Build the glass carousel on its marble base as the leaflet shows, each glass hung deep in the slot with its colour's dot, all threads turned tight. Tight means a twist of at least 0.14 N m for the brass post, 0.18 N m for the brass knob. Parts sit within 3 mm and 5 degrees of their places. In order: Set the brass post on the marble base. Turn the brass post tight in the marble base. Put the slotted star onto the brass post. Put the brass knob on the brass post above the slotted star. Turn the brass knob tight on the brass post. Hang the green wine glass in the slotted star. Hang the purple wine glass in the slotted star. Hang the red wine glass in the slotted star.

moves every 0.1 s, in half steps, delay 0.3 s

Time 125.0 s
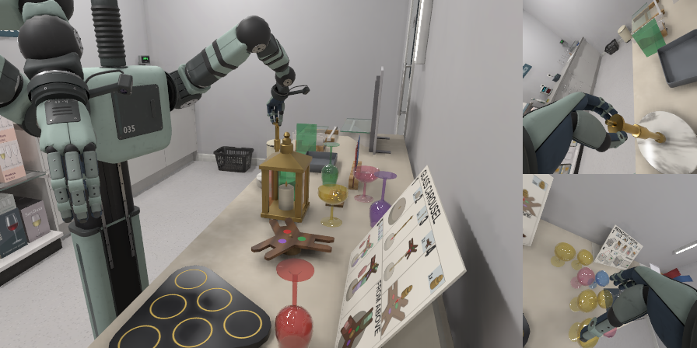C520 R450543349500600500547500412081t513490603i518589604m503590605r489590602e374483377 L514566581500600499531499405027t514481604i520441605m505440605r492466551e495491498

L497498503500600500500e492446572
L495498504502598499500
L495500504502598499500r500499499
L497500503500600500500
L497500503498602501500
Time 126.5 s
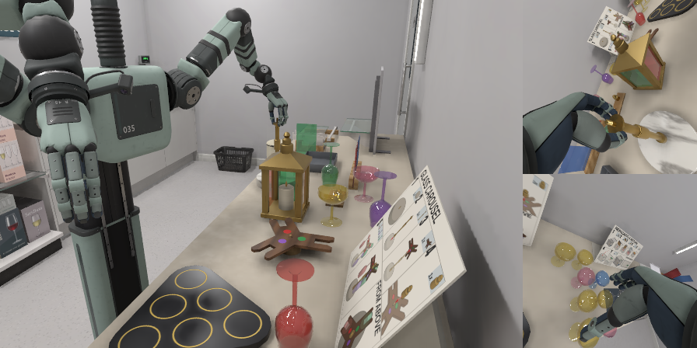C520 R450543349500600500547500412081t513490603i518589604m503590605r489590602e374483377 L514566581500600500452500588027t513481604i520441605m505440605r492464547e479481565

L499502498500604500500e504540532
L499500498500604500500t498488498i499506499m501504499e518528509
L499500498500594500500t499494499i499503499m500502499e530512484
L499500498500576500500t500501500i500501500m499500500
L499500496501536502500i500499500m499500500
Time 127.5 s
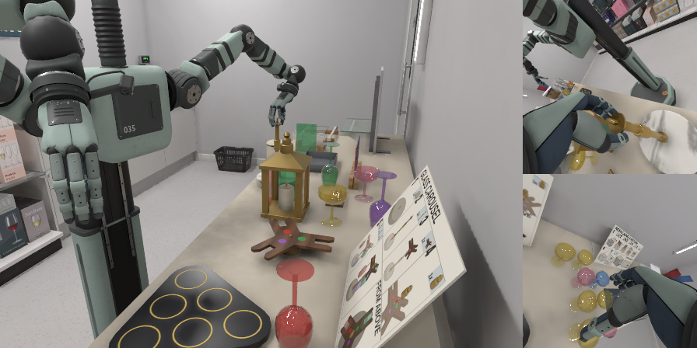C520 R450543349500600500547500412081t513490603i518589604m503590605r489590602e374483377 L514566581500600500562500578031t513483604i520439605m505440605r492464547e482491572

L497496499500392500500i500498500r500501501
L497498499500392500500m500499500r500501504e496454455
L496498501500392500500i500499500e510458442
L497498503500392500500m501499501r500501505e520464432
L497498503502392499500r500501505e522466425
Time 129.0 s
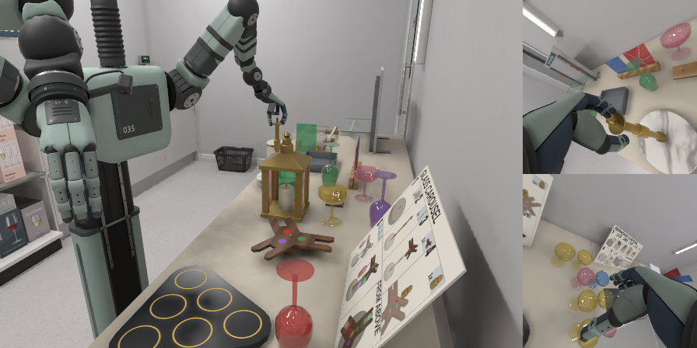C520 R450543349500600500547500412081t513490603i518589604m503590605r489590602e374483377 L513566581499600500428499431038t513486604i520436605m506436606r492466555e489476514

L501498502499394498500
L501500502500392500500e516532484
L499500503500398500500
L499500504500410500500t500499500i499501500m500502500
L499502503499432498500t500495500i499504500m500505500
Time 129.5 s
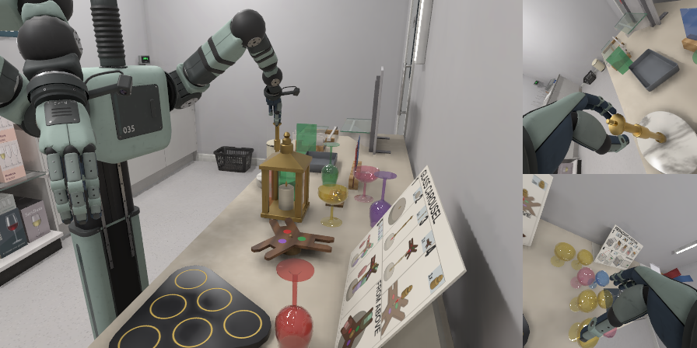C520 R450543349500600500547500412081t513490603i518589604m503590605r489590602e374483377 L513566580500600500515500401038t513486604i520436605m506436606r492466555e493489496

L499502503499454498500t500492500i500508500m500508500
L496500501498476501500t500490500i500510500m500506500
Lt500499500i500505500m500500499
Lt501496499i499500499m499503498
Lt501491498i499502499m499505498r500500498
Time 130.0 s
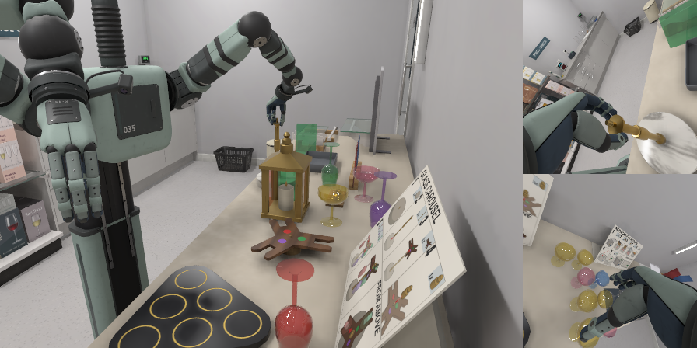C520 R450543349500600500547500412081t513490603i518589604m503590605r489590602e374483377 L514566581500600500565500424029t512483605i520441605m506440606r492466555e496488504

Lt501486497i499505498m500508498
Lm500507498r500500497
L498498501500510500500i499507498m500508498
L498498501500532500500i499506499r500500498e498514467
L498498501502560499500m500507498r500500498
L499498498502584499500
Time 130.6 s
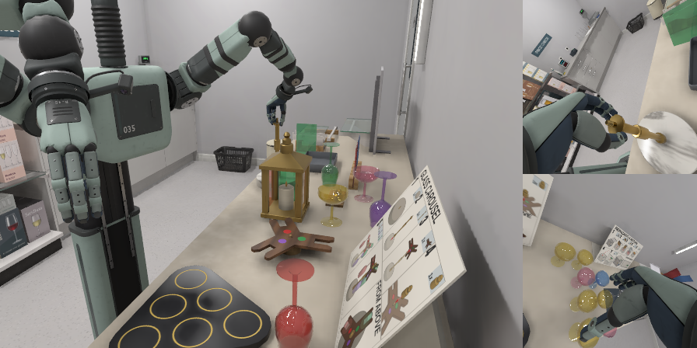C520 R450543349500600500547500412081t513490603i518589604m503590605r489590602e374483377 L514566581500600500563500423028t513482604i520441605m505441605r492466552e496487505

L499498498500598500500t500487497r500500498
L497498499500604500500
L497498499500602500500i499507498r500500498
L496500499500600500500e490456554
L496500499500598500500
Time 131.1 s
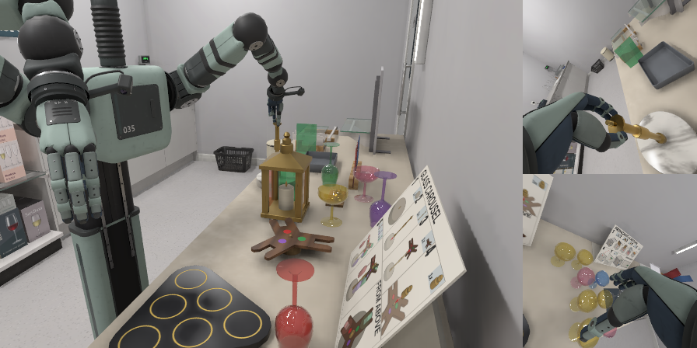C520 R450543349500600500547500412081t513490603i518589604m503590605r489590602e374483377 L514566581500600500492500400027t513481604i520441605m505441605r492466550e492488496

L496500499500598500500r500499499
L496500499499596498500
L496500499497598499500
L496502499498602501500
L495502497500604500500r500499499e477504621
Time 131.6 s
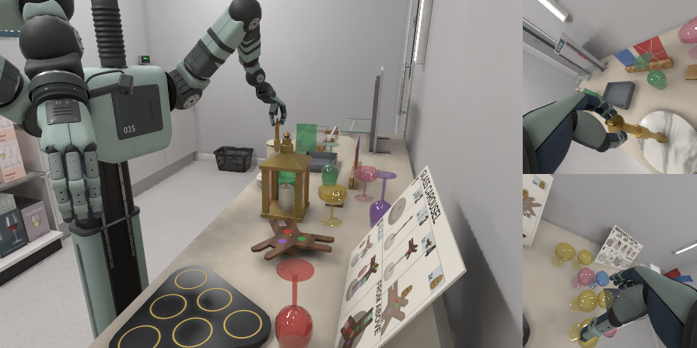C520 R450543349500600500547500412081t513490603i518589604m503590605r489590602e374483377 L514566580500600500422500438027t513481604i520441605m505441605r492466548e489476513

L495502497500604500500e495524599
L495502497498606501500
L495502497498606501500
L495502497498606501500
L495502497500606500500e490536566
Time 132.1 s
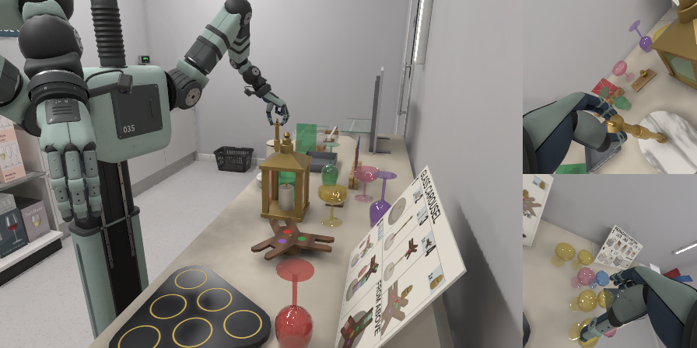C520 R450543349500600500547500412081t513490603i518589604m503590605r489590602e374483377 L514566580501600501404500527027t513481604i520441605m505441605r492464547e481472547

L495502497500604500500e483536564
L495502497501604502500e488540559
L495502497501604502500e494542551
L496502499501604502500e501540540
L496502499501604502500t500486497i500504499e512536523
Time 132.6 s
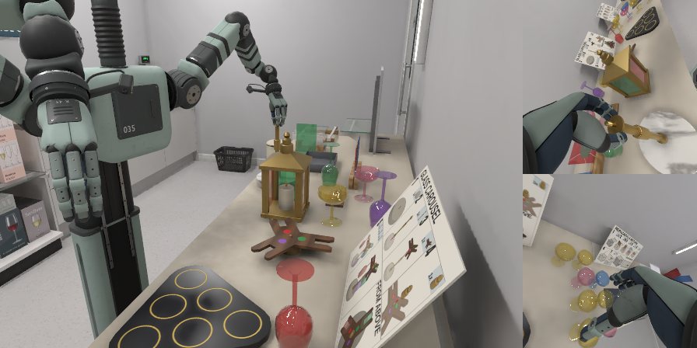C520 R450543349500600500547500412081t513490603i518589604m503590605r489590602e374483377 L513566581501600500468500595027t512482604i519442605m505441605r492464547e478481566

L497500499500602500500t500490498m500504499e525522498
L497500499500586500500t500496500i500501500m500501500e532508477
L497500499501562502500t500501500i499500500m500499500
L496500499501516502500i499499500
L496500499501468502500t499500500i500499500m500499500
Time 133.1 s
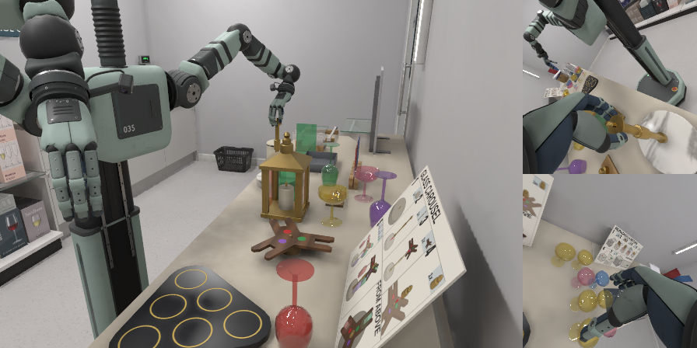C520 R450543349500600500547500412081t513490603i518589604m503590605r489590602e374483377 L513566581501600499558500581028t513483604i520442605m505442605r492464547e480490573

L496500499500430500500t499500500i500499500m500498500
L494500502500410500500t500502500i500497500m500497500e472492518
L494498500500400500500t500503500m500497500
L497498497499394503500t500502500i500497500m500497500r500501501
L499496496500392500500t501500500i500498500m500497500r500501504e490456463
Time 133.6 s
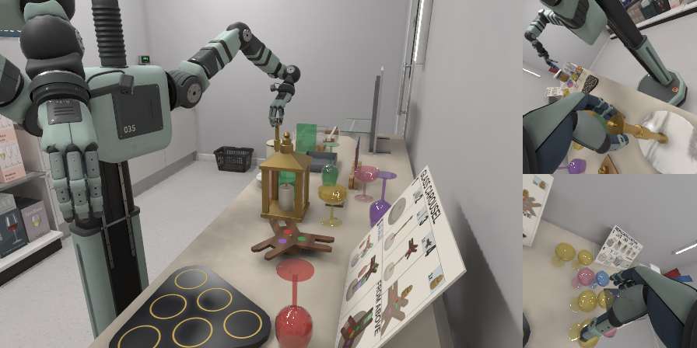C520 R450543349500600500547500412081t513490603i518589604m503590605r489590602e374483377 L513567581501600500543500590032t512485605i519441605m505440605r492464547e479489573

L497498499500392500500t500499500i500498500r500502506e504458448
L498498501500392500500r500501506e512460439
L499498503500392500500t500499500r500501505e521466430
L499498503502392499500r500500503e526470420
L498496501502392499500i501499500e532478412
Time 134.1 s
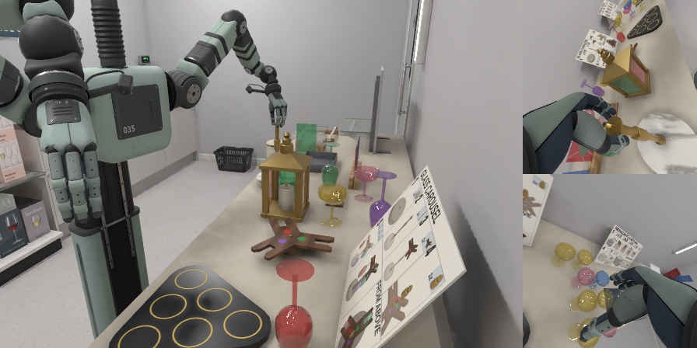C520 R450543349500600500547500412081t513490603i518589604m503590605r489590602e374483377 L513567580499600500447500585037t512487605i519437605m505436605r492466551e476480566

L500496500501392497500
L500498500499392498500e527490392
L498498501500396500500
L498496501500400500500
L500496500499402498500e527532360
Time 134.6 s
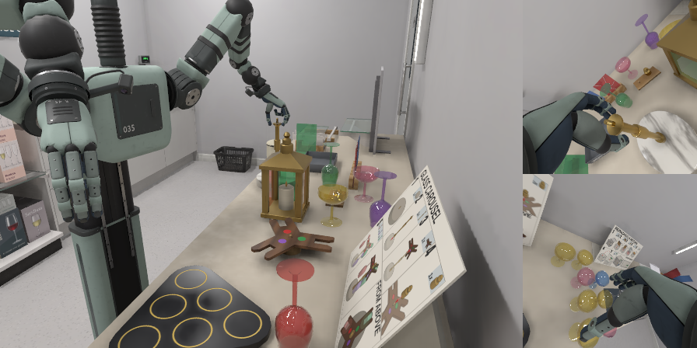C520 R450543349500600500547500412081t513490603i518589604m503590605r489590602e374483377 L514566580500600500400500499038t512486605i520435605m505436605r492466555e482472545

L503498501499404498500
L501498502499404498500
L501498502499400498500
L501498502500396500500e512558429
L501500504500394500500
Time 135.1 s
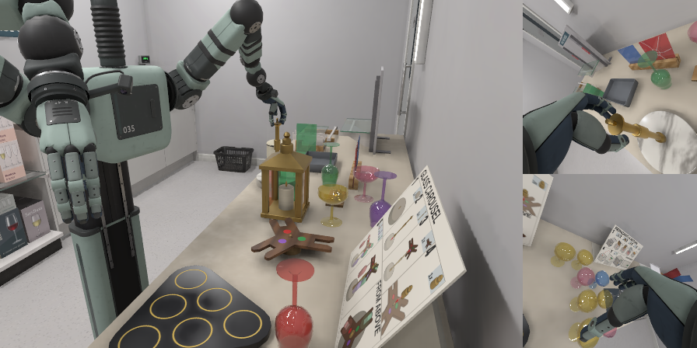C520 R450543349500600500547500412081t513490603i518589604m503590605r489590602e374483377 L514566580500600500448500415038t512486605i520435605m505436605r492466555e491482504

L499500504499394498500
L497500505499402498500
L497500505500418500500t500497500i500502500m500502500e518498541
L497502503498442501500t500494500i500505500m500506500
L496502499498464501500t500491500i500508500m500509500
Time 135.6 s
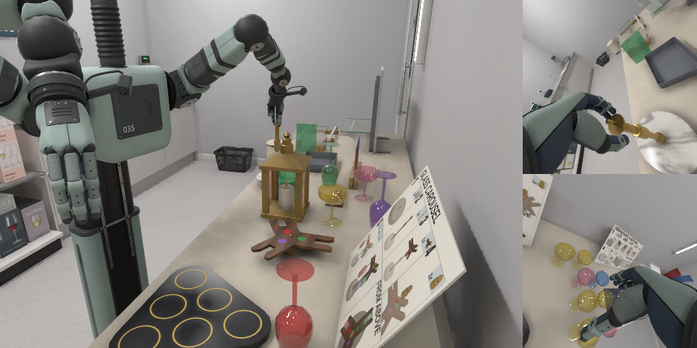C520 R450543349500600500547500412081t513490603i518589604m503590605r489590602e374483377 L514566580500600500539500408038t512486605i520435605m505436605r492466555e495490498

L496500499500482500500i500510500m500510500
Lt500498499i499499500m500500499
Lt501493498i499500499m500501498r500500499
Lt502487497i499502499m500503498r500500497
Lt502486497i499505499m500506498
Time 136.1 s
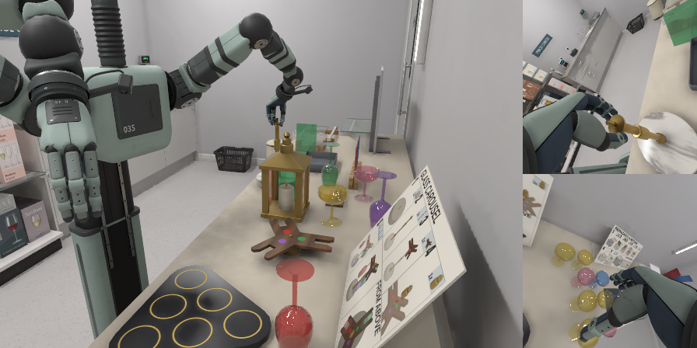C520 R450543349500600500547500412081t513490603i518589604m503590605r489590602e374483377 L513566581500600500566500425029t512483605i521441606m505441606r492466555e496489504

Li499506499
Lt501488497m500507498r500500498
L497500503r500500498
Lr500500498
hold
Lt501487497r500500498
hold
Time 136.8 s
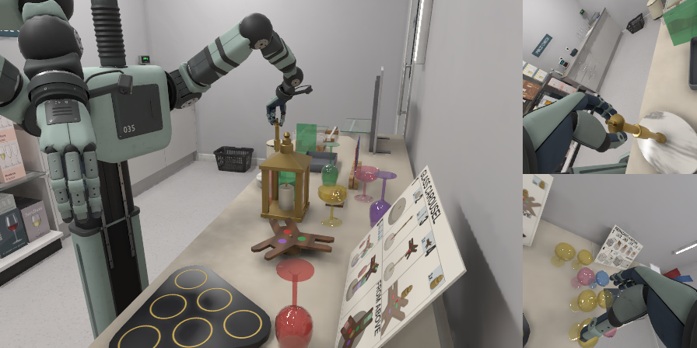C520 R450543349500600500547500412081t513490603i518589604m503590605r489590602e374483377 L513567581500600500565500424028t513481604i520440605m506441605r492466551e497489504

L497498503499518498500
L497498503499544498500r500499498
L496498501500570500500
L496498501502590499500e485514454
L497498503502602499500
L497498503502604499500t499487497i500505499m499505499r499499499
L497498503500602500500
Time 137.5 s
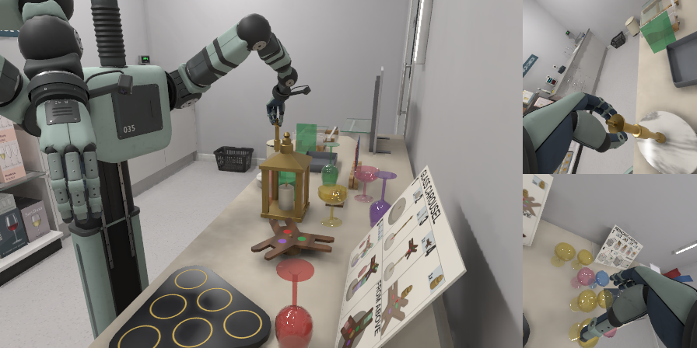C520 R450543349500600500547500412081t513490603i518589604m503590605r489590602e374483377 L513567581500600499540499409028t513481604i520440605m506441605r492465548e495490499

L497500503501600502500e492448570
L497500503500598500500
L495500504500596500500
L495502504500596500500
L496502501500600500500
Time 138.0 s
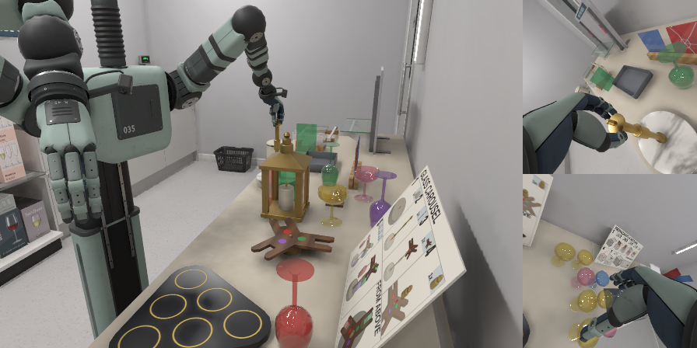C520 R450543349500600500547500412081t513490603i518589604m503590605r489590602e374483377 L513567581499600500442500418028t514481604i520440605m505441605r491464546e491479510

L496502501498604501500e467488635
L496502501498604501500t498489498i499507499
L496502501498604501500
L498502501498606501500
L497502499498606501500
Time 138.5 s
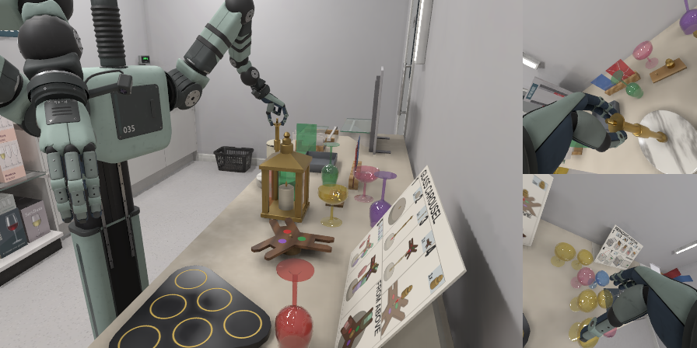C520 R450543349500600500547500412081t513490603i518589604m503590605r489590602e374483377 L513566581500600501400500496027t514480604i520439605m504440605r491464546e482472544

L496504499498606501500e495540569
L496504499500606500500e494542563
L497502499501606502500e490542560
L497502499501604502500e491542556
L497502499501604502500e495542548
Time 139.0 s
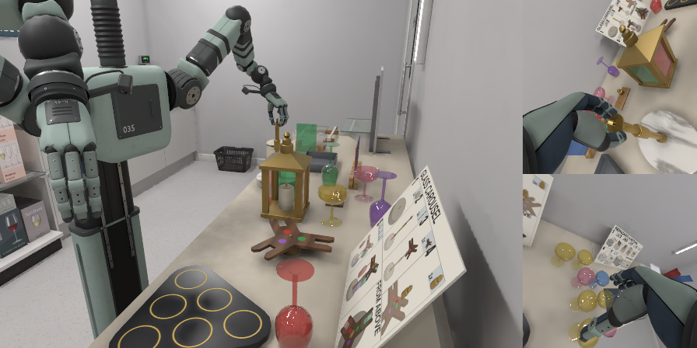C520 R450543349500600500547500412081t513490603i518589604m503590605r489590602e374483377 L513566581501600500441501580027t512480604i520440605m504440605r491464546e479481564

L497502499500604500500e503540535
L497502499500604500500e515532512
L497502499501598502500t500493499i500503500m501503499e529516486
L497500499501582502500t500499500i500501500m500501500
L497500499501546502500t500501500i500499500m500499500
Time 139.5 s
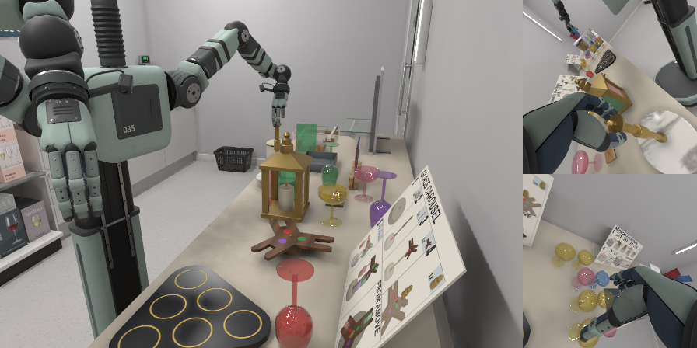C520 R450543349500600500547500412081t513490603i518589604m503590605r489590602e374483377 L513566581501600500523500597027t511481604i520441605m504441605r491464546e478489574

L496502501501496502500
L494500502500450500500t499500500i500498500m500498500
L494498502502418499500t500501500m500498500e470490523
L494496502500402500500t500504500i500496500m500496500
L496496499498394501500i500497500
